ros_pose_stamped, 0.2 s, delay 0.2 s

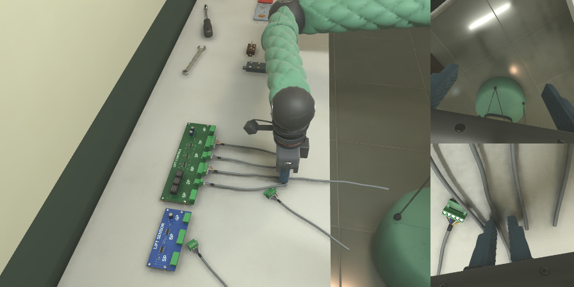R 719 -287 819, -2 2 -100, -65 -76 0, 16. L 733 154 993, 0 0 -100, 0 -100 0, 110. Camera 1154 100 1532, -36 -58 -73, -83 55 -2
right_pose: {position: {x: 0.7193, y: -0.2869, z: 0.8190}, orientation: {x: -0.937, y: 0.348, z: 0.013, w: 0.005}}
right_gripper: {position: 0.0161}
left_pose: {position: {x: 0.7332, y: 0.1545, z: 0.9930}, orientation: {x: -1.000, y: 0.000, z: 0.001, w: 0.001}}
left_gripper: {position: 0.1100}

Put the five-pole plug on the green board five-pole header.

right_pose: {position: {x: 0.7223, y: -0.2852, z: 0.8392}, orientation: {x: -0.919, y: 0.395, z: 0.010, w: 0.006}}
left_pose: {position: {x: 0.7330, y: 0.1548, z: 0.9931}, orientation: {x: -1.000, y: 0.000, z: 0.002, w: 0.001}}
